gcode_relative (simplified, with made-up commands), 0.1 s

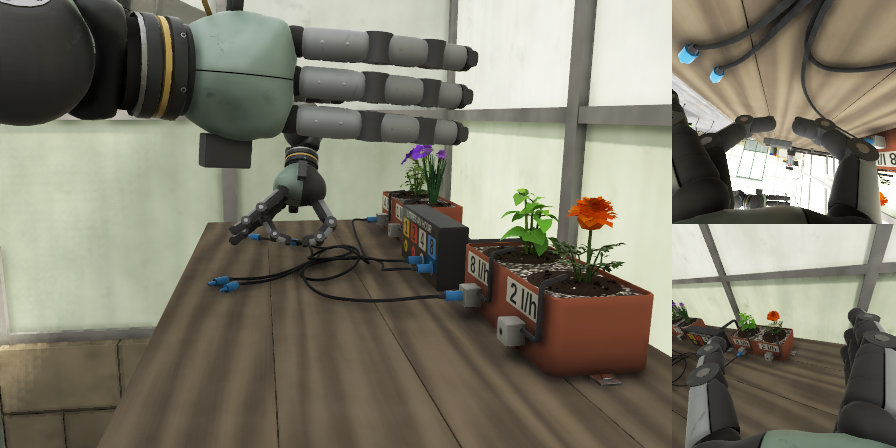R 448 -301 1115, 89 44 -7, 44 -90 -4, 126, tips 0 -75 145, 23 74 147, 0 74 147, -23 74 147. L 383 196 888, -7 -60 -80, 99 2 -10, 15, tips 0 17 129, 23 -103 129, 0 -15 130, -23 -101 131. Base. Camera 386 -726 1099, 7 98 -19, 100 -7 0

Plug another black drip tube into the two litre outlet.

T2 G91 G1 X-13.1 Y-2.6 Z-2.2 A0.0 B0.1 C-7.1 S14.8
